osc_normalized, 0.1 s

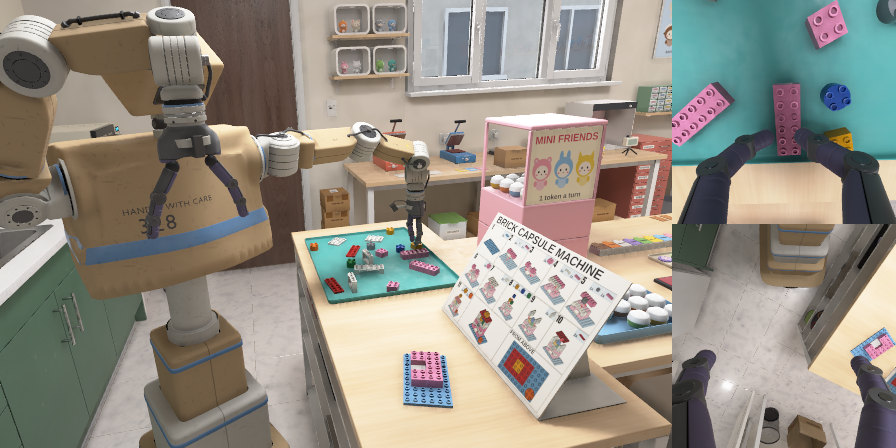R 343 -55 418, 0 0 -100, 0 100 0, 126, tips 0 -74 146, 0 74 147. L 38 778 70, 0 0 -100, -90 43 0, 19, tips 0 18 146, 0 -17 147. Base. Camera 1002 -283 629, -76 57 -33, 61 79 -4

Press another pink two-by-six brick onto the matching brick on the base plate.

[0.000, 0.000, 0.000, 0.000, 0.000, 0.000, -1.00, 0.000, 0.000, 0.000, 0.000, 0.000, 0.000, -0.005, 0.003, 0.000, 0.000, 0.000, 0.000, 0.70, 0.000, 0.000, 0.000, 0.000, 0.000, 0.000, 0.000, 0.000, 0.000]
